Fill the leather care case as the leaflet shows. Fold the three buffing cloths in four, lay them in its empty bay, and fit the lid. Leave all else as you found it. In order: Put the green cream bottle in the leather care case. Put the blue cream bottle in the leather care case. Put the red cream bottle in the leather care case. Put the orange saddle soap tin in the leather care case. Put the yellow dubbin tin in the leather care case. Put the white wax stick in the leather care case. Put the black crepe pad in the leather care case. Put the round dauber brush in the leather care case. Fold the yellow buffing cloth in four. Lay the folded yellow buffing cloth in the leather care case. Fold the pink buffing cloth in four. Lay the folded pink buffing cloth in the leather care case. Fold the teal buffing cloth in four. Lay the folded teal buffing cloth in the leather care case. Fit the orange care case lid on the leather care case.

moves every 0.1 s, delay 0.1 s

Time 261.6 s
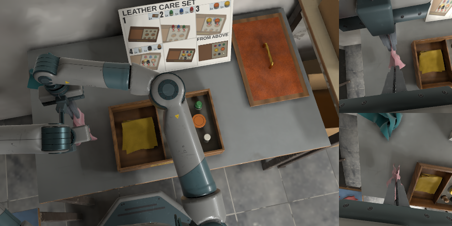C573 R425776328505598478598500521005e506721333 L430772310494596526598501521004e350702284

R533512484499501502500 L532513484499501502500
R534510487498501503500 L533510487499501503500
R535508491498501505500e545509509 L535508491499501504500
R536505494498501506500e548508507 L536505494499501505500
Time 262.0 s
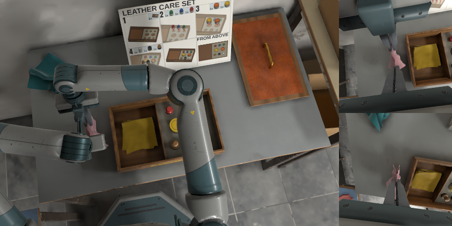C573 R436780324501597477598504520005e520724337 L440776306491596525598504520004e363699292

R536503497498500507500 L537504496499501507500
R536504498498500508500 L537504498498500508500
R535505499498500508500 L537506499498500508500
R535507500498500509500 L536508501499500509500
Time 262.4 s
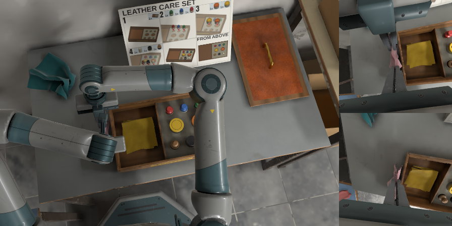C573 R448782324492597475597513520005e538727339 L453778306483596523597513519004e383695300

R533508501498500509500 L535510501499501509500
R533510502498500510500 L533511502499500510500
R531512502498500510500 L533513502499500510500
R531514502498500510500e552525491 L532515503498500510500
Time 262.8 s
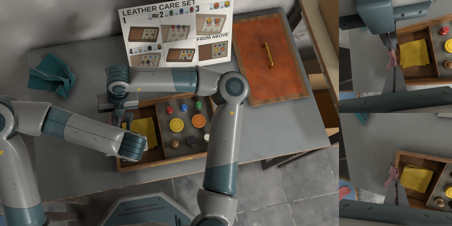C573 R458785325483595473595523519005e551733338 L463781306473594521595523519004e398695304

R530516503498500510500e549526489 L531516503498501510500
R529517503498500510500e547527487 L529518503499501510500
R528519503498500510500e545527485 L528519502499500509500
R527520503498500509500 L528521503499500509500
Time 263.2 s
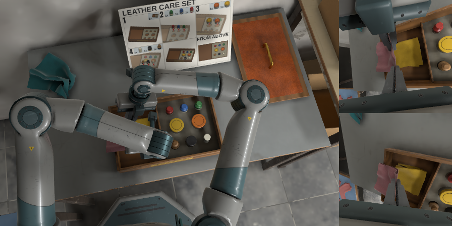C573 R470791326470591471592536518005e572744334 L475788308461590519591536518004e422699308

R526521503498500509500 L528522503499500508500
R524521503498500508500 L526522503499501508500
R523520502499500508500 L524521503499501507500
R520518501499500507500 L520519502499500506500
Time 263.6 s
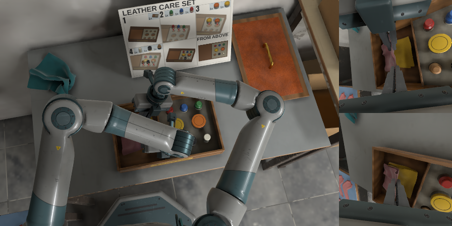C573 R477797328462587469588544518005e582750330 L483794310453587517588544517004e435704309

R516514501499500505500 L516515501500500505500
R511510501499500503500 L511510500500500503500
L506505500
hold
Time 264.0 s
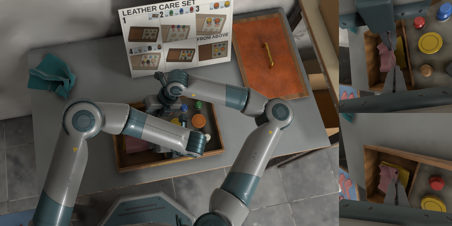C573 R483802328458585468585549517005e591756325 L489800310448584516585550517004e446709309

hold
hold
L499499499500500501500
hold
R498499499500500501500
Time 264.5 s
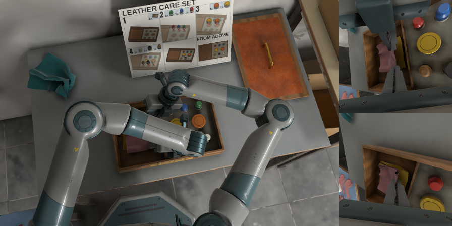C573 R483803329457585468585549517005e592757324 L489800310448584516585550517004e446710309

hold
hold
hold
R499499499501500500515 L499499499500500500517
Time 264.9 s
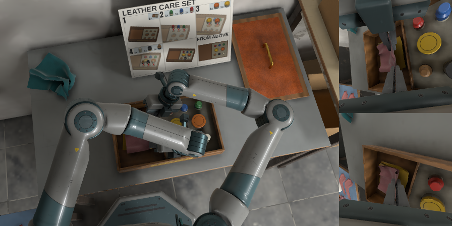C573 R483803329457584468585550517005e592757324 L489800311447584516585550517004e447710309

hold
hold
hold
hold
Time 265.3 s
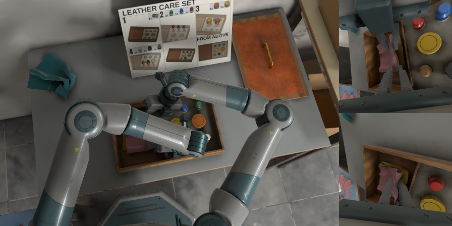C573 R483803329457584468585550517020e592757324 L489800311447584516585550517021e447710309

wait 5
L498499499
hold
hold
hold
R504491502 L505491497
R509484505 L511484496e506500498
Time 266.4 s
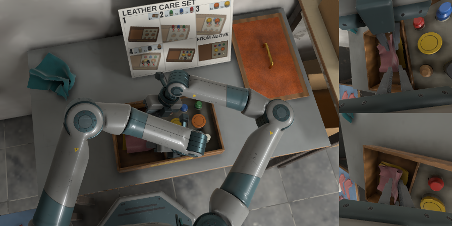C573 R483803329457584468585550517020e592757324 L488800311447584516585550517021e446710309

R509484505 L511485496e504508502
R505490502 L506491497e499518508
R501496500 L501497498e496524511
R501495501499500500503 L501495499e497519508
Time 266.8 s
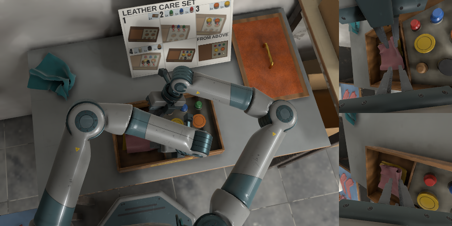C573 R486798330457584468585550517020e593755323 L492796310447584516585550517021e448711309

R510482505 L509483496e506501498
R518469510500500499504 L516470495501500499504e508491494
R522464513503501494500 L511465495501500494500e494478494
R518467513504501488506 L498468498500500488503e472469496
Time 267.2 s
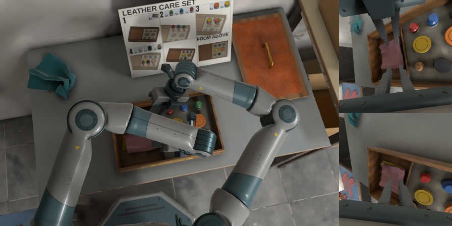C573 R490791333458585469586549517020e595750322 L496788309449585516586548517025e448712309

R512475512506502483500 L481475503500500483500e448459496
R507480511506502480500 L470480506500500480503e429465499
R506482510507502479500 L465482507500500478500e417478502
R507483510507502479504 L463483507500500478503
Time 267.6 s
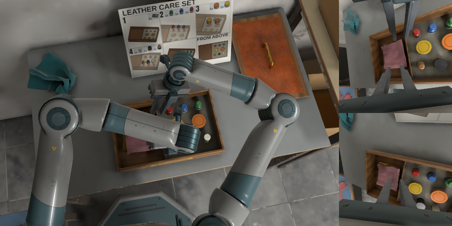C573 R494783338476594475594529518026e588739326 L488781310468593517594529517031e427700308

R507483510508502479500 L462484507500500478500
R505484508508502480500 L461485508499500479500
R501486507507501484500 L456488508499500483500
R496489505506500489503 L451491509499501489503
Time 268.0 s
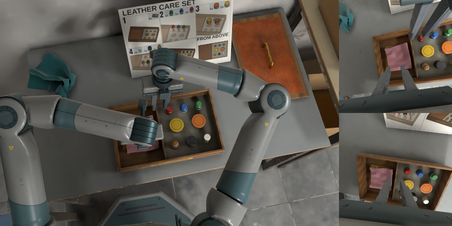C573 R496779341495599484598508518030e580731329 L477776313490598517598507517034e404700308

R492493504505499494500 L445495509499501494500
R488496502505499498500 L441498509498502498500
R486497501505498500500e489493503 L438499509498502499500
R484498501505498501500 L437500510498502500500
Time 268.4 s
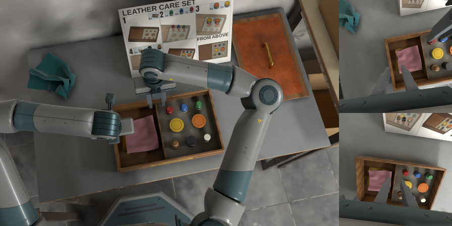C573 R493777342502599489598500518033e573727331 L458775316498599516599500515037e378705303

R484498501505498501500 L437500510498502500500
R484498501505498501504 L437501510
R485498501504499501500 L437500510499502501500
R485498501504499501504 L437500510499502501503e451516467
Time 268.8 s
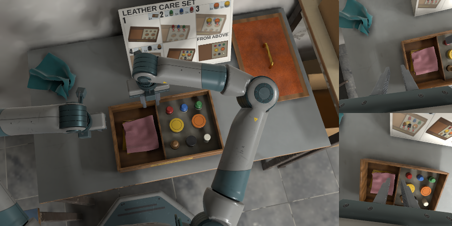C573 R488776343501600495598500521037e570725332 L437775319499599514599499513037e357712295

R485498501504498501500 L437500509498502501500
R485498501505498501500 L438501510498502501500
R484499502505498501500 L438501511
R481499502505498501500 L440501513499502501500
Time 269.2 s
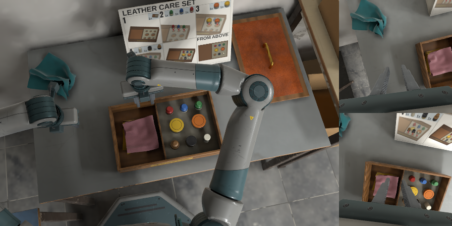C573 R482776344500600501597500523038e565723333 L413776323499599512600500510040e338719280

R474501502505498501500 L445503518499503500500
R466503503505498501500 L452506524499504500500
R455507504505497502500 L459509533499505501500e491513493
R447510506505497502500 L465510540500505501500
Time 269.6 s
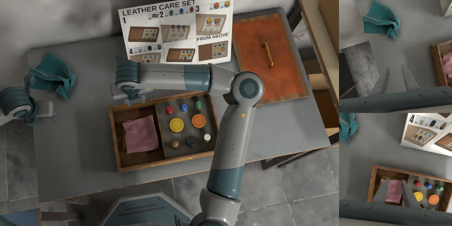C573 R471777345499600506597499525038e556723336 L395778331500600510600499505040e330725272

R441511506505497502500e447502509 L470512544500506501500
R439511506505497502500e444502507 L472512546500506501500
R438511505505497502500e443504505 L473513546500506501500
R438512505505496502500e443504502 L473513547501506501500
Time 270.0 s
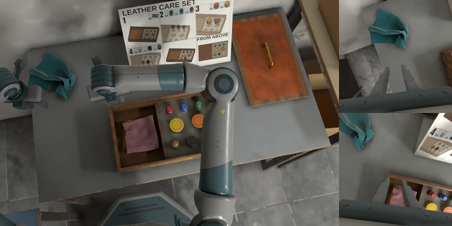C573 R451781347497599511596500529038e537723338 L385782346501600508600499498040e331728275

R438512506505496502500e443506500 L473513547501506501500
R438512507506497502503 L474513546501506501500
R440514507505497502500 L477514543501506501500
R441517509505497502500 L481517539501505501500
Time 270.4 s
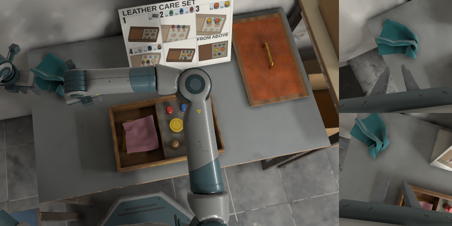C573 R429786349495599516595499532041e518725337 L375787361501600508600499491040e335732281

R444522511 L486521533
R447526513 L492524527
R453528513 L496525520
R460527512501500501503 L498523516
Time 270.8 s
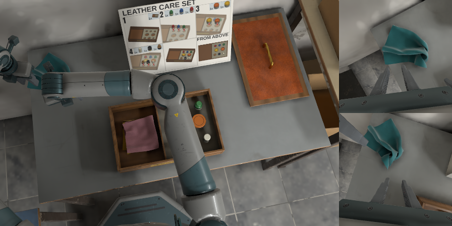C573 R411794352494598518594499534041e500731334 L370795371501600508599500489040e339736286

R468522510 L499519511501500500500
R477516508 L500513508
R487509505 L501507504
hold
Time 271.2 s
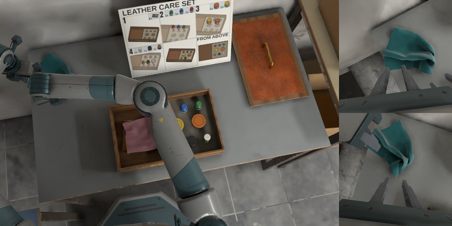C573 R401801355494598519594499534044e490735330 L370801374501600509599500489040e340739288

hold
hold
hold
hold
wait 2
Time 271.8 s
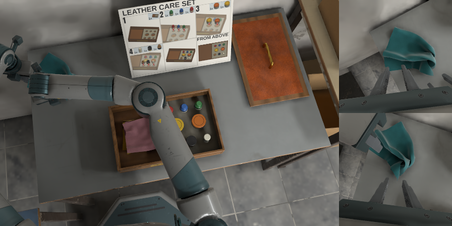C573 R401801356494598519594500534044e490736330 L370801374501600509599500489040e340739288

R502498499 L502498499
L503498500
hold
R502499499
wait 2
R501500500500499500495 L501500499
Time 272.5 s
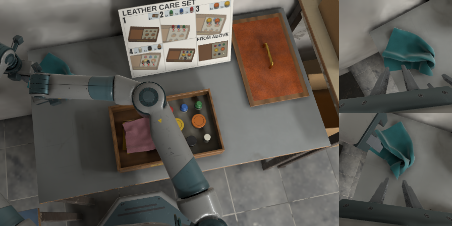C573 R401801356494598519594500534044e490735331 L370801375501600509599500489040e341739289

R501507502499496500500 L500509499e502503503
R501515504498493499495 L500518498e501506502
R501521504497493499500 L500524498
R500522503498495499500 L500523499
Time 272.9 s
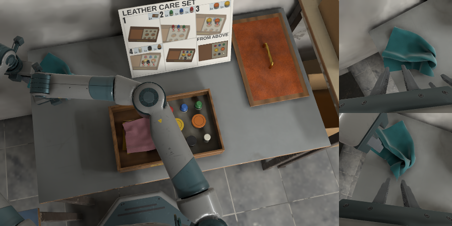C573 R401803356493598518593500538035e490737331 L370804374501600509599500489040e340740289

R500517502499497500500 L501518499
R501512500 L501513499
R502507500 L501508499
R502505499 L501505499
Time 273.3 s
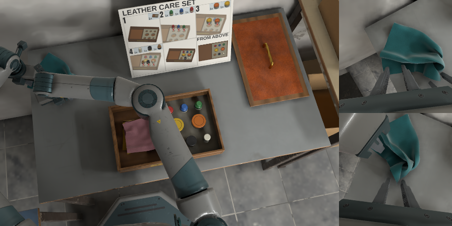C573 R401810357493599515591500542035e490742331 L370811374501600509599500489040e340743288

L501503499
hold
hold
R501499499500500500493
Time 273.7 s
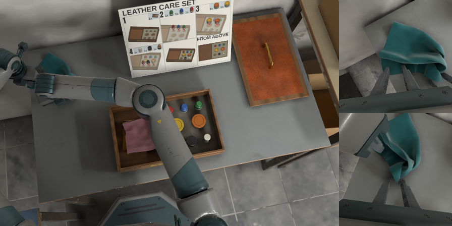C573 R401811357493599516591500542035e490743331 L370812374501600509599500489040e340744288

hold
hold
hold
R500499500500500500491
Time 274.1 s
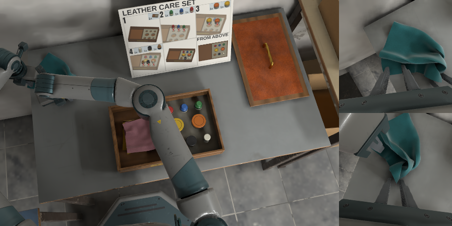C573 R401811357493599515591500542028e490743331 L370812374501600509599500489040e340744288

hold
hold
R501499499
R501499499500500500481
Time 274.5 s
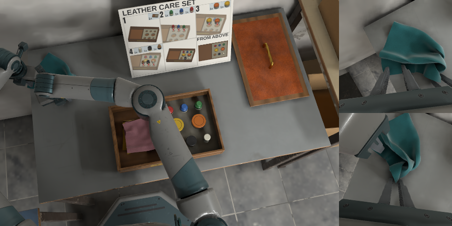C573 R401811358493599515591500542019e489743331 L370812374501600509599500489040e340744288

hold
hold
hold
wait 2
L501501499500500500493
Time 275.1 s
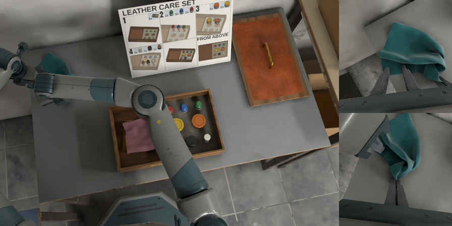C573 R401811357493599515591499542002e489743331 L370812374501600509599500489040e340744288

hold
hold
hold
L501501499500500500494
hold
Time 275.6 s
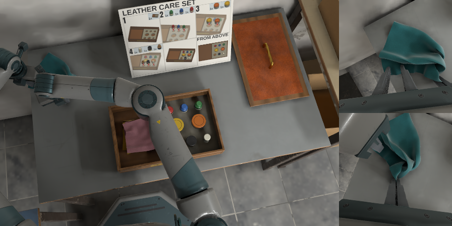C573 R401811357493599515591499542002e489743331 L370812374501600509599500489027e340744288

hold
hold
L501501499500500500494
hold
hold
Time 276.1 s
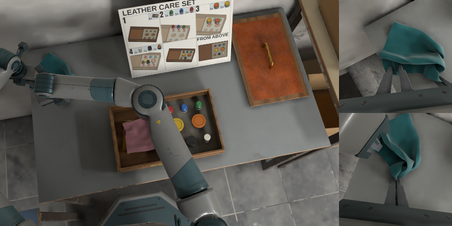C573 R401811357493599515591499542002e489743331 L370812374501600509599500489021e340744288

hold
L501501499500500500494
hold
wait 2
L501501499500500500492
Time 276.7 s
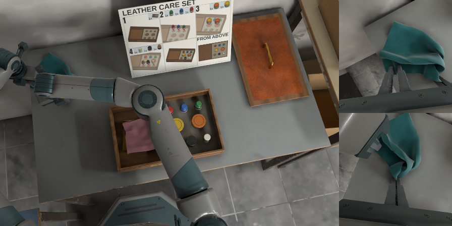C573 R401811357493599515591499542002e489743331 L370812374501600509599500489015e340744288

L501501499500500500492
L500501499500500500495
hold
hold
hold
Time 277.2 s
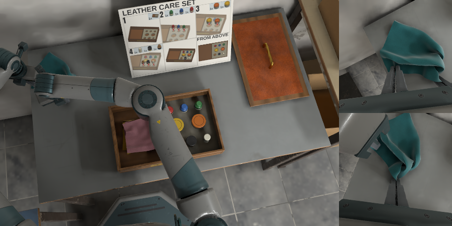C573 R401811357493599515591499542002e489743331 L370812374501600509599500489003e340744288

hold
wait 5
R503492499 L501493499
R504483499501499501500 L502484498
R506471499501498501500 L503470497
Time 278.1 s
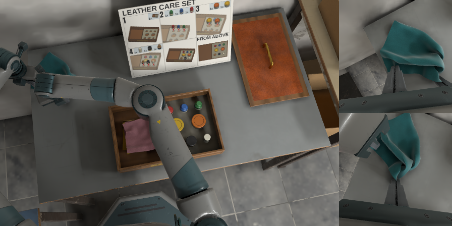C573 R401811358493599515591500542002e489742331 L370811374501600509599500489003e340744288

R508462499501497501500 L503460496
R509456499501497500500 L504454496
R509455499501497500500 L504453495e505477502
R510455499501496500500 L505452494499499500500
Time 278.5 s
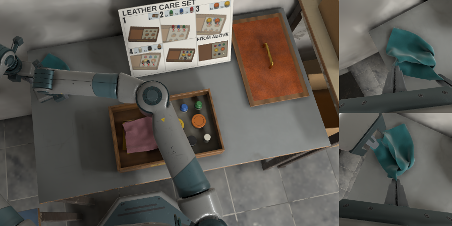C573 R403798358492598517589500545002e493736332 L371799374501600509599500489003e340739288

R511454499501495501500 L506452492499498499500
R513454499501494501500 L508453490499497498500
R514454498501493501500 L509454489499497497500
R514454498501492501500 L509454488498496497500
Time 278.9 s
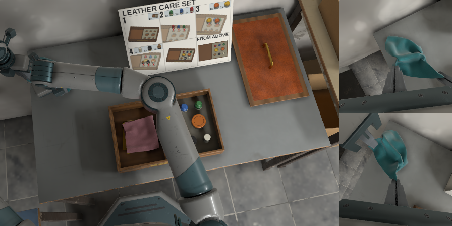C573 R407781357490598517586500551002e498725332 L373781371503600509600498491003e341729287

R514454498501492501500 L509454486498496497500e505479499
R514454498501492501500 L510454486498495497500e506478499
R514455498501492501500 L510454486499496497500e506478499
R515455498501492501500 L510454486499496497500e506480498
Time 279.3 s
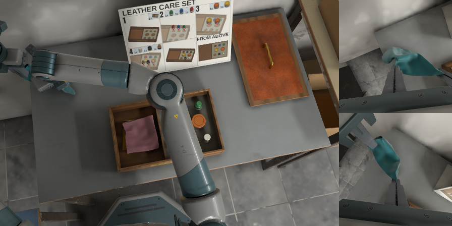C573 R412766357487598517581500559002e503717331 L376766367506600507600494497003e342722286

R515456498502492501500 L510455485498496497500e507479498
R516456498502492501500 L511457483498495497500e506481498
R517458497502491501500 L513458480498494497500e505481496
R517460497501490501500 L515460476498493497500e503476491
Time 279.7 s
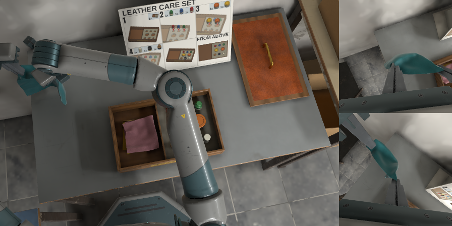C573 R417752357484597518575500566002e508710330 L379752361509599506600490502003e343715284

R518463497501489501500 L516463474497492497500e503473488
R517467497501489501500 L515467473497491497500e503472488
R516471496502490501500 L514471475497492497500e502476487
R514477497501492501500 L512477479497493498500e503481490
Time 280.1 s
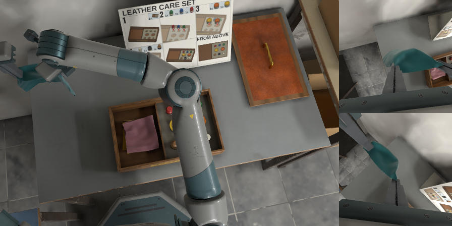C573 R422740356481597517566500575002e513705329 L384740353512599504598487512003e344706279

R511482497501494501500 L509482483498495498500e502487494
L506489489498497499500
hold
R502498499500499500500
